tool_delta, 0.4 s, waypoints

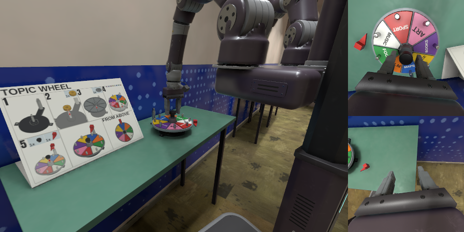R 344 175 1099, -56 79 27, 43 0 90, 62. L 0 256 814, -1 100 -1, -87 -1 -50, 52. Base. Camera 361, 1 32 95, 100 -3 0

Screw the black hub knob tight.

R501500499500500499500 L501500500500500401500 B500500500
